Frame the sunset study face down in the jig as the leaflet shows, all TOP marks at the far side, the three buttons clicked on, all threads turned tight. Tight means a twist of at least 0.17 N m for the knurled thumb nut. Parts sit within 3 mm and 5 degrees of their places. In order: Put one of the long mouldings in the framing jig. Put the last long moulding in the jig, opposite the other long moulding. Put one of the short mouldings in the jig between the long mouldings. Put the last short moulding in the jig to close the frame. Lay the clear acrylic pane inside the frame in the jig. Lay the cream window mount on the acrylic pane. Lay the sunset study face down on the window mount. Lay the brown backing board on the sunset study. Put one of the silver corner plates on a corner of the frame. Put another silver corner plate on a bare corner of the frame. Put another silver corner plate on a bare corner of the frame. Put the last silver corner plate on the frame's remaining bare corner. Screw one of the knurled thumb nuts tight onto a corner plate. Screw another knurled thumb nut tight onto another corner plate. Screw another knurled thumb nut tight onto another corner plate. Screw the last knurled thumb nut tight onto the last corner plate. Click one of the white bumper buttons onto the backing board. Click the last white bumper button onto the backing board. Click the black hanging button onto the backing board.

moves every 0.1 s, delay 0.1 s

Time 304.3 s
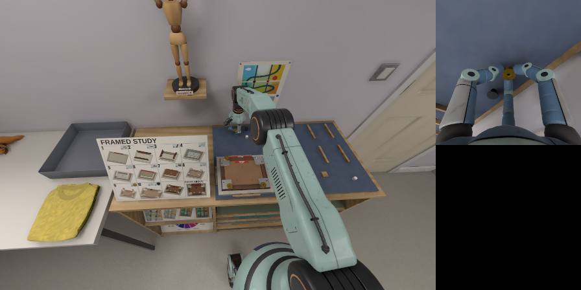C553 R529677412500600500476500597019t500483646i516509646m485509646e542586331

R500480499500498500500
R502470495500492501500
R505466488500483501500
R510475478500468500500
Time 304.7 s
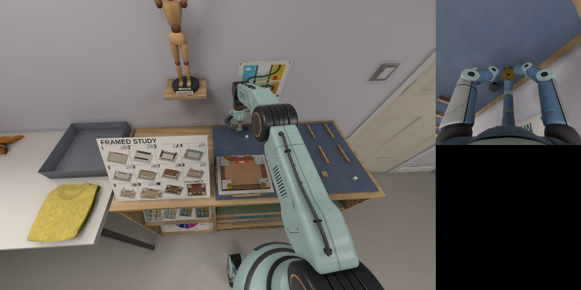C553 R530668410500600500467500594019t500483646i516509646m485509646e543574328

R514488469500455500500
R515496465500449500500
R515499464500448500500
R515500464499448500500
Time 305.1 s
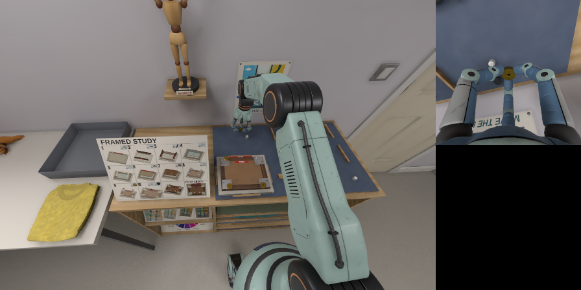C553 R535663399500600501421499561019t500483646i516509646m485509646e545558323

R515500465499448499500
R515500465500449499500
R515499465500448500500
R516499465499447500500
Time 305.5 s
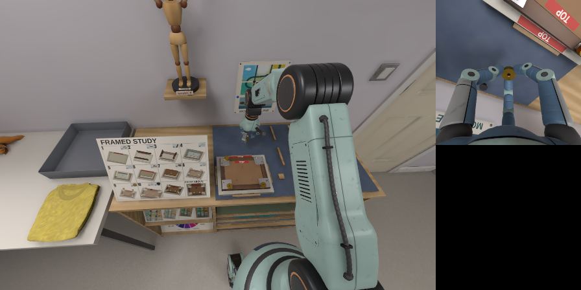C553 R541663383500600501401500487019t500483646i516509646m485509646e548545316

R516500465499448500500
R514500466500451500500
R513500470500456500500m510493495
R510502478499467500500
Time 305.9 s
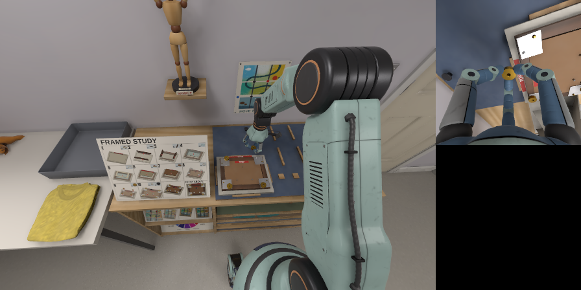C553 R549663367500600501445500417019t500483646i516509646m485509646e553535307

R505505487499480500500
R502504495500491500500
hold
hold
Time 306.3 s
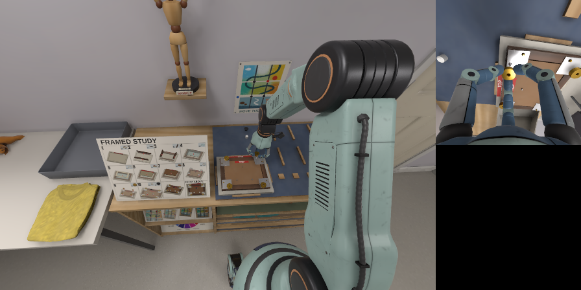C553 R551664362500600500469500405019t500483646i516509646m485508646e553534306

R502506499
R503511498
R502511499
R501507500
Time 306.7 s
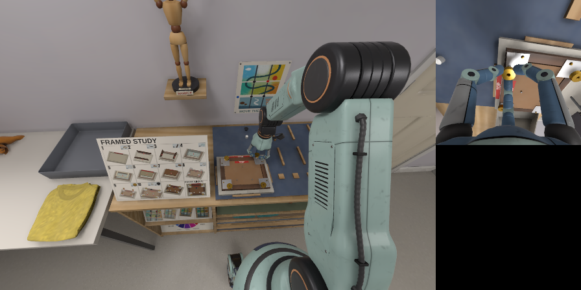C553 R552667361500600500469500405019t500483646i516509646m485508646e554535308

R500505500i489493494m511494494
R500504500
R500503500
hold
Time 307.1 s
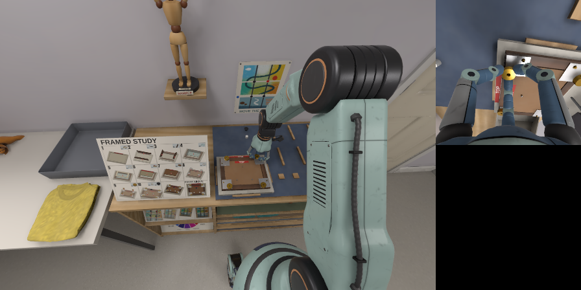C553 R552669361500600500469500405019t500483646i516509645m485509646e554537309

hold
R500500500500522499500t500510495i487492493m513493493
R500500500500545499500t500511495m513492493
R500501500500553500500
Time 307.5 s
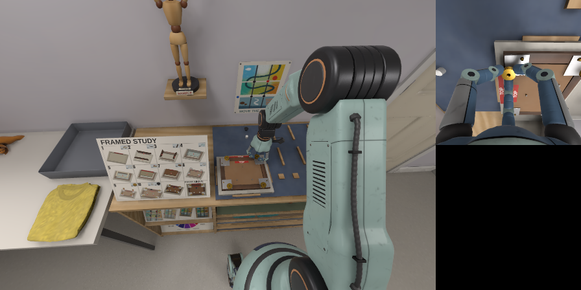C553 R552670361500600500448501415019t500483646i516508645m485509646e553537309

R500500500500554500500i486493493
R500500500499554500500
R500501500499554500500
R500500500500553500500
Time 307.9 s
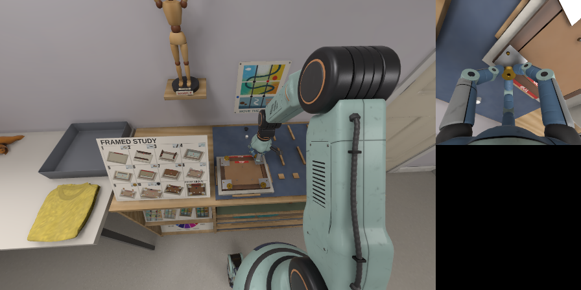C553 R552670361500600500402500479019t500483646i516508645m485509646e553537309

R500500500500554500500
R500501500500554500500
R500500500500554500500
R500500500500554500500
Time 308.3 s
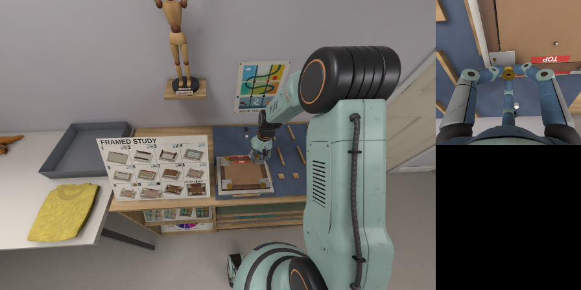C553 R552670361500600500418500557019t500483646i516508645m485509646e554537309

R500501500500554500500
R499500500500554500500
R499500500500554500500
R500501501500553500500
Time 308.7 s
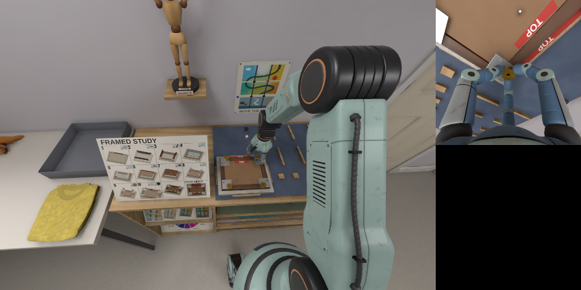C553 R552670361500600500486500599019t500483646i516508645m485509646e554537309

R500500501500553500500m512491493
R500500500500554500500
R500501500500553500500
R500500500500554500500
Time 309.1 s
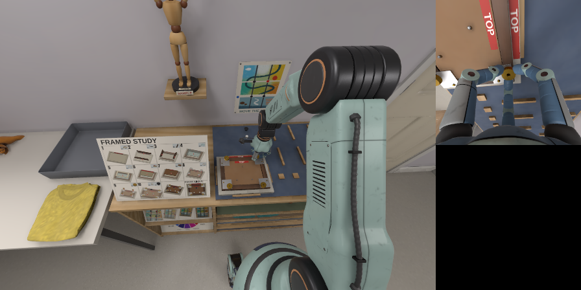C553 R552670361500600500570500571019t500483646i516508645m485509646e554537309

R500500501500554500500
R500501501500554500500
R500500500500553500500
R501500500500554500500
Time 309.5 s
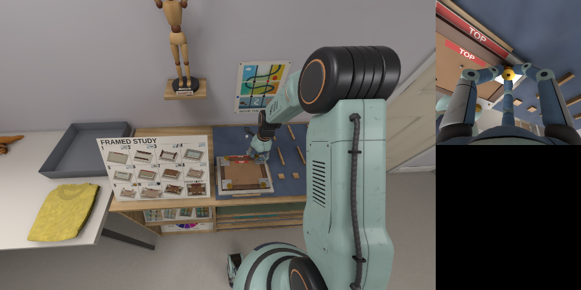C553 R552670361500600500600500508019t500483646i516508645m485508646e554537309

R501501500500554500500
R500500500500554500500
R500500500499554500500
R500501500499554500500
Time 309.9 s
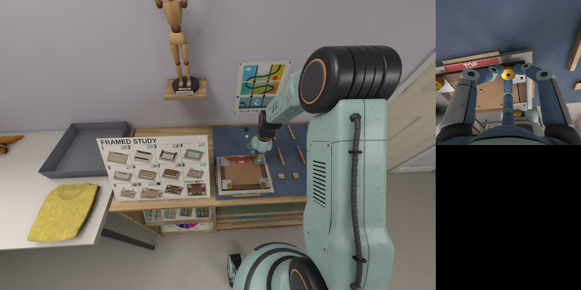C553 R552670361500600500574501433019t500483646i516508645m485508646e554537309

R500501500500550499500t500509496i489495495m509493495
R500500500500531499500t500503499i496498499m503498499
R501500500500511500500t500499500i501500500m499501500
Rt500497500i503501500m497502500
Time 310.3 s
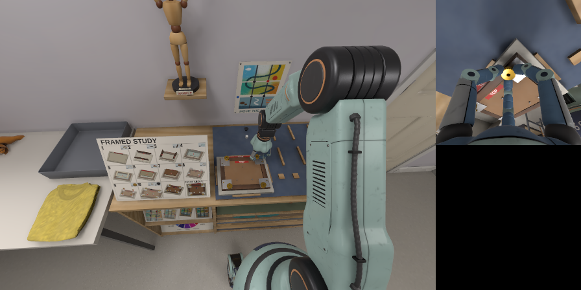C553 R552670361500600500525500403020t500482646i516509646m484509646e554537309

R500501500t500497500i503502500
hold
Rt500498500i501501500m498501500
Rt500498500i501501500m498501500
hold
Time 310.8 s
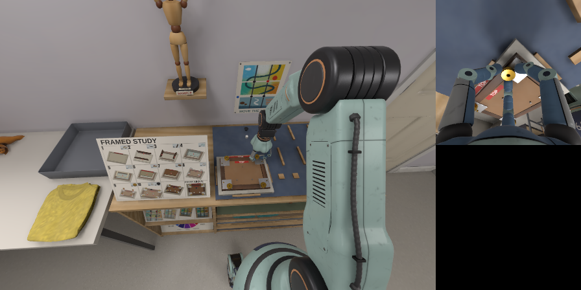C553 R552670361500600500525500403028t500478646i519510646m481511646e554537309

Rt500498501i501501501m499501501
Ri501501501
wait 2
R500500500500477500500
R500500500500453500500
R500500500500445500500
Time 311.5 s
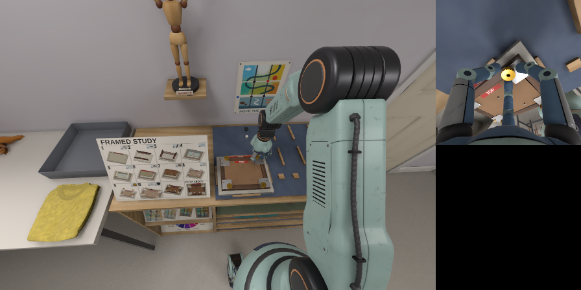C553 R552670361500600500547500412031t500476647i520512647m480512647e554537309

R500500500500445500500
R500500500500444500500
R500500500500444500500
R500499500500444501500
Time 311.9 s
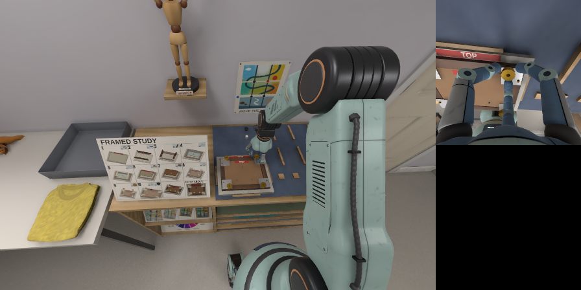C553 R552670361500600500597500476031t500476647i520512647m480512647e553537309

R500499500500444501500
R501500500500444500500
R500500500500444500500
R500500500500444500500
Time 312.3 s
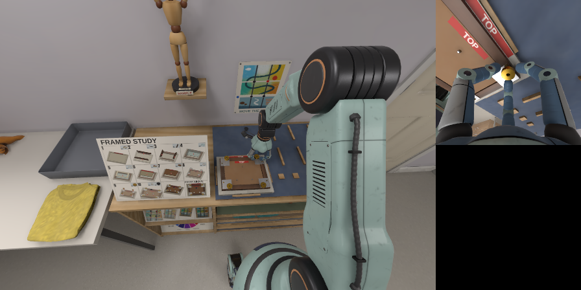C553 R552670361500600500582500558031t500476647i520512647m480512647e554537309

R500500500500445500500
R500500500500444501500
R500500500500444501500
R500500500500444500500
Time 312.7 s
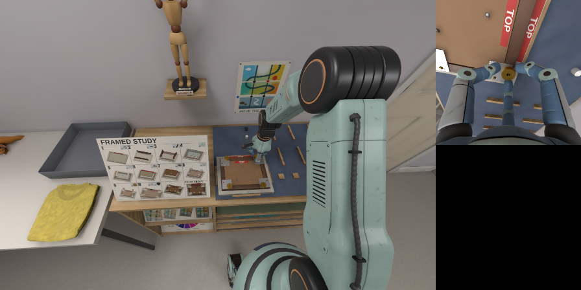C553 R552670361500600500511500599031t500476647i520512647m480512647e554537309

R500500500500444500500
R500500500500444500500
R500500500500445500500
R500500500500444500500
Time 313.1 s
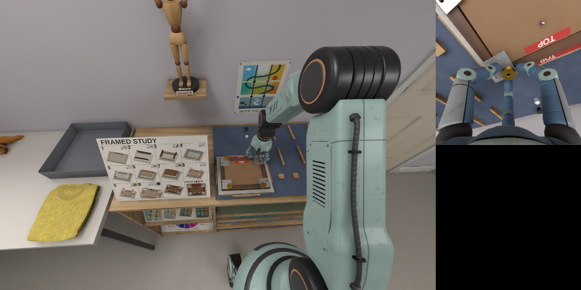C553 R552670361500600500425500567031t500476647i520512647m480512647e554537309

R500500500500444500500
R500500500500444500500
R500500500500445500500
R500500500500445501500
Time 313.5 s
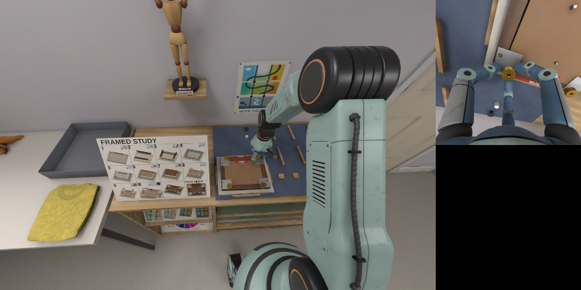C553 R552670361500600500400500499031t500476647i520512647m480512647e553537309

R500500500500444501500
R500500500501444500500
R500499500501448500500t500506500i495497500m505497500
R500499500500468500500
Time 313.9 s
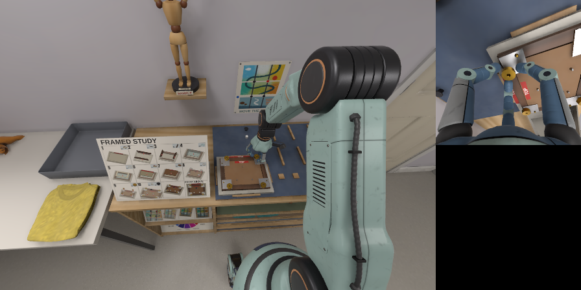C553 R552670361500600500434500425031t500476647i520512647m480512647e554537309

R500500500500489500500t500506500i495497500m505497500
Rt500505500i495497500
Rt500505497i494496496m507496496
Rt500510495i488493493m513493493
Rt500513492i483491489m518490489
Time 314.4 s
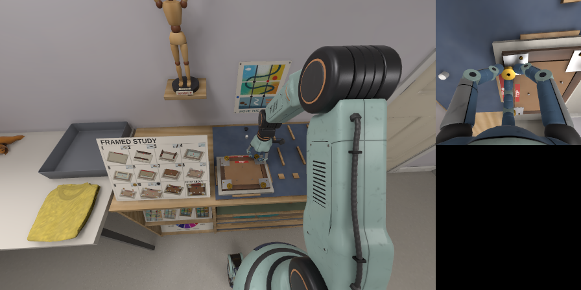C553 R552669361500600500450500414021t500482648i516509647m483509647e554537309

Rt500513494i484491491
Rm516491491
hold
Ri484492491m516490491
R500499500500503500500
R500499500500522500500
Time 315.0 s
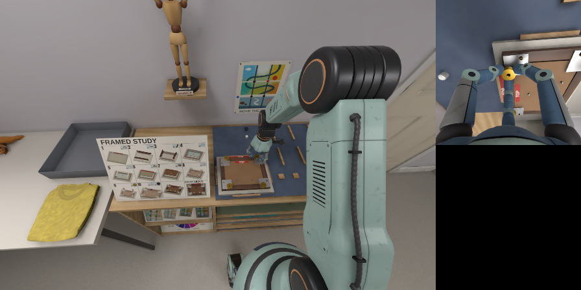C553 R552670361500600500449500414019t500483646i516508646m485509646e554537309

R500500500500541500500
R500500500500549500500
R500500500499552500500i483494491
R500499500499552500500
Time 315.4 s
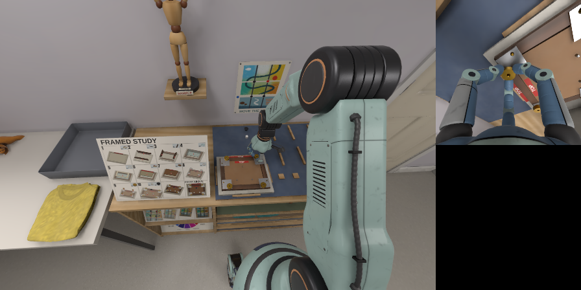C553 R552670361500600500409500459019t500483646i516508646m485510646e554537309

R500499500500552500500
R500500500500551499500
R500500500500551500500
R500500500500552500500
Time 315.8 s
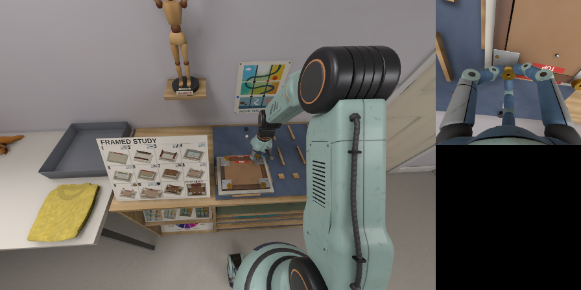C553 R552670361500600500406500535019t500483646i516508646m485510646e553537309

R500500500500552500500
R500499500500551500500i483494491m514488491
R500499500499552500500
R500500500499552500500
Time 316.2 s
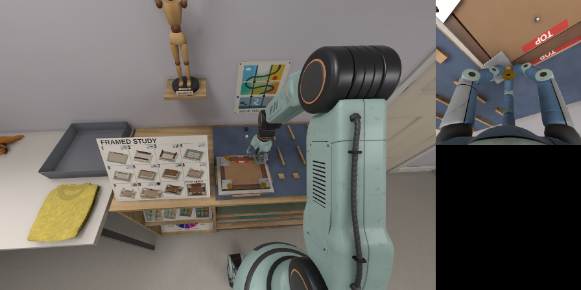C553 R552670361500600500468500595019t500483646i515509646m485509646e554537309

R500500500500552500500
R500500500500552500500
R500499500500552500500
R500499500500552500500
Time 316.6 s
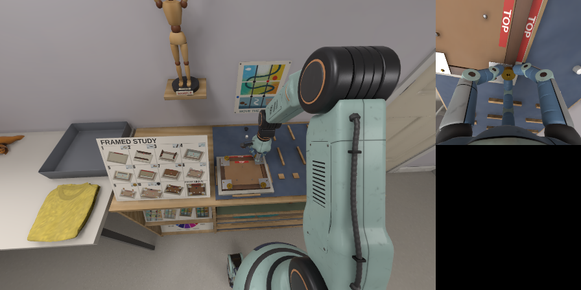C553 R552670361500600500536500593019t500483646i515509646m484508646e554537309

R500500500500551500500
R501500500500552499500
R500499500500552499500
R500499500500552500500i484493492m516491491
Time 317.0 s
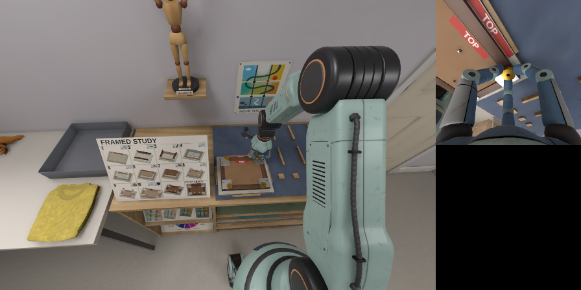C553 R552670361500600500591500541019t500483646i515509646m484508646e554537309

R500500500500551500500
R500500500500552500500
R500500500500552500500
R500500500500552500500
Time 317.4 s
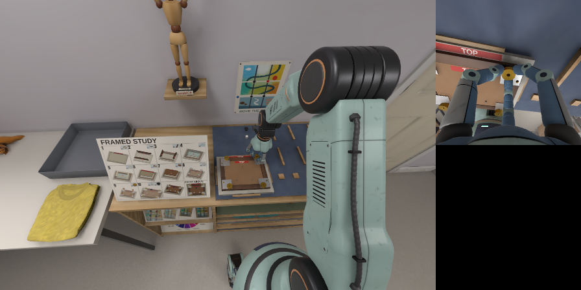C553 R552670361500600500594500465019t500483646i515509646m485509646e554537309

R500500500500552500500
R500499500500552499500
R500499500500548499500t500509496i488494494m512492494
R500500500500529500500t500503498i496498498m504497498
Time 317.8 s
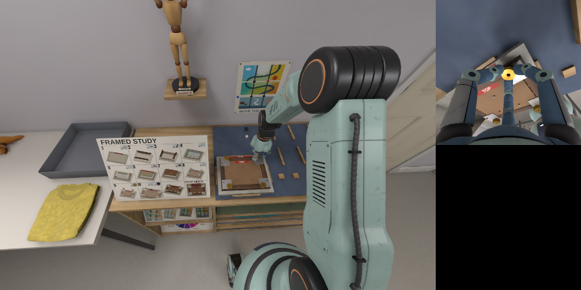C553 R552670361500600500541500409019t500483646i515509646m485509646e554537309

R500500500500511500500t500499500i501501500m499501500
Rt500497500i502502500m497502500
Rt500496500i504503500m496502500
Ri503502500
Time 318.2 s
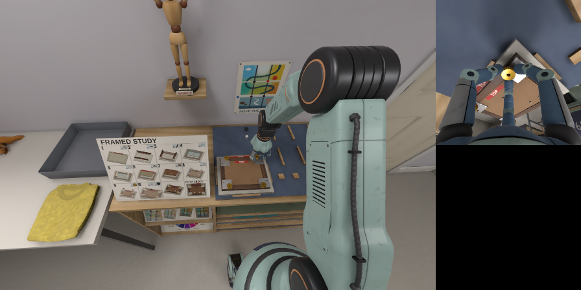C553 R552670361500600500524500403024t500480646i517510646m483511647e553537309

Rt500497500
hold
Ri501500500m499500500
Rt500499500
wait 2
R500500500500476500500
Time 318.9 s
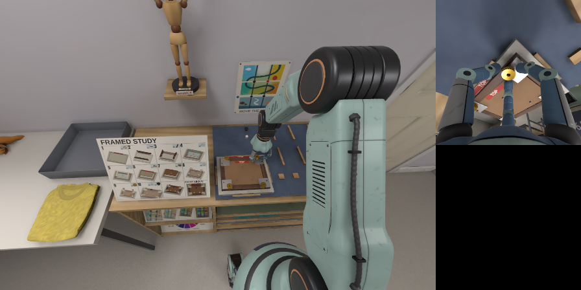C553 R552670361500600500525500403031t500476646i520512646m480512647e553537309

R500500500500453501500
R500500500500445501500
R500500500500445500500
R500500500500444500500
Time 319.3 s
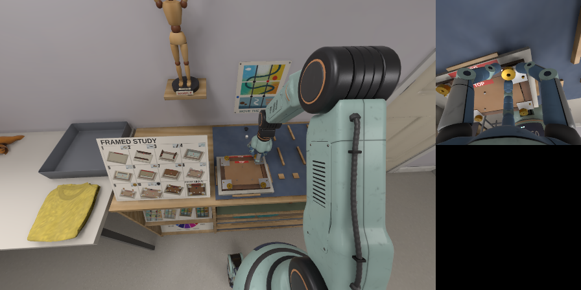C553 R552670361500600500579500439031t500476646i520512646m480512647e554537309

R500500500500444500500
R500500500500444500500
R500500500500444501500
R500500500500445501500
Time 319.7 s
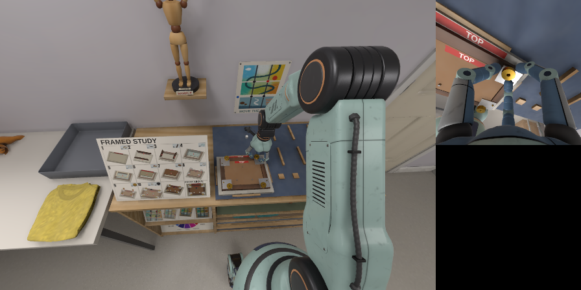C553 R552670361500600500598500519031t500476646i520512646m480512647e553537309

R501500500500444500500
R500500500500444500500
R500500500500445500500
R500500500500444501500
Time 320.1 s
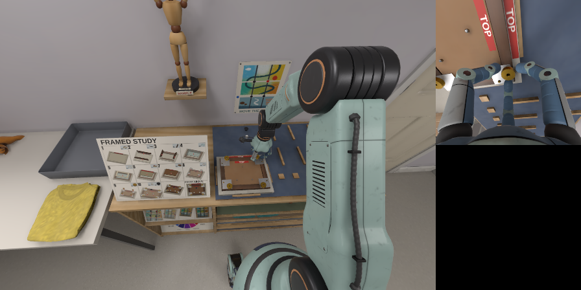C553 R552670361500600500550500586031t500476646i520512646m480512647e554537309

R500500500500444501500
R500500500500444500500
R500500500500445500500
R500500500500444500500
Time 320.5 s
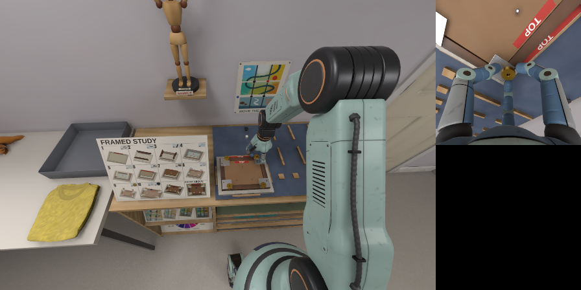C553 R552670361500600500469500595031t500476646i520512646m480512647e554537309

R500500500500444500500
R500500500500444500500
R500500500500444501500
R500500500500444501500
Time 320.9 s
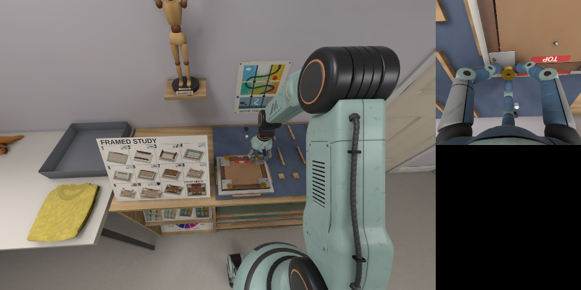C553 R552670361500600500404500529031t500476646i520512646m480512647e554537309

R500500500501445500500
R500500500501444500500
R500499500500444500500
R500500500500444500500
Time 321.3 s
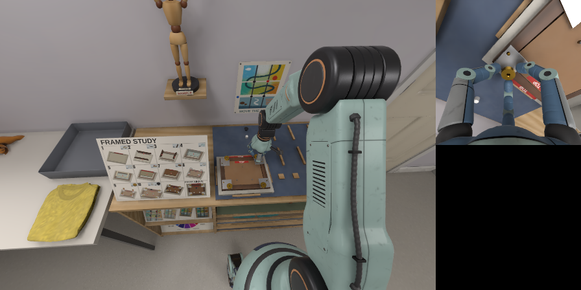C553 R552670361500600500410500457031t500476646i520512646m480512647e554537309

R500500500500448500500t500504500i496498500m504497500
R500500500500468500500
R500500500500489500500t500504500i496498500m505497500
Rt500504500i496498500m505498500
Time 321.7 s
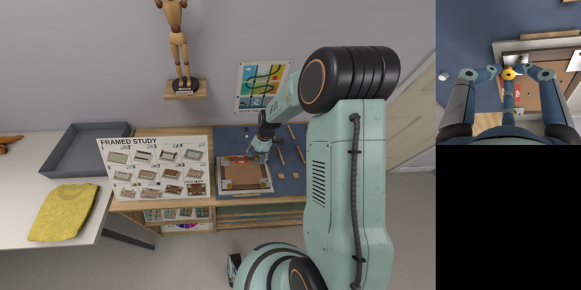C553 R552670361500600500450500413025t500480646i518510647m483510647e554537309

Rt500504500i496498500m501500500
Rt500501500i499499500m502499499
Rt500504498i493496497m508495496
Rt500508496i488493493m514492493
hold
Rt500508496m512493494
Ri489495494
hold
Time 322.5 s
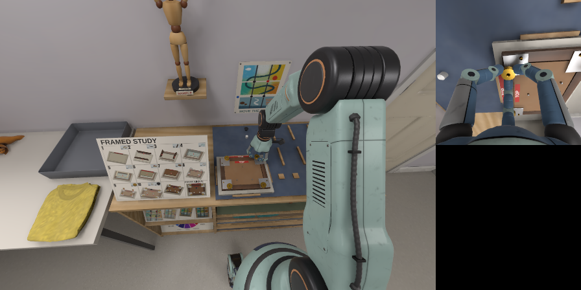C553 R552670361500600500450500413019t500482646i516509646m485509647e554537309

hold
R500500500500522500500
R500500500500544500500
R500499500500551500500t500508496i488494494m512493493
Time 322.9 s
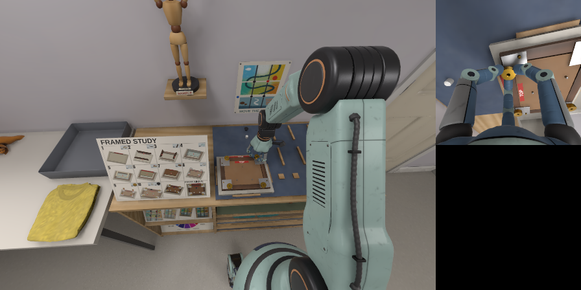C553 R552670361500600500425500434019t500482646i516509646m485509647e554537309

R500499500500551500500t500510496i487493493m514492492
R500500500500552500500t500511495i485492492m516491491
R500500500499552499500t500512495i484492492
R500500500499552500500m516490491
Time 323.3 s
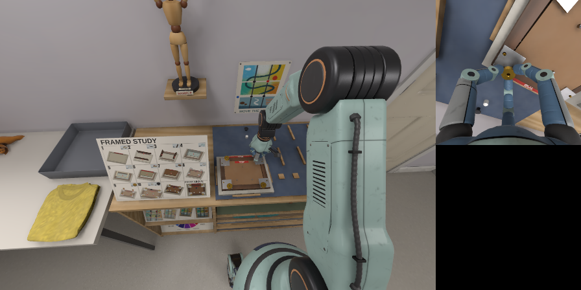C553 R552670361500600500400500496019t500482646i516509646m485508646e554537309

R500499500500552500500
R500499500500552500500
R500500500500552500500
R500500500500551500500
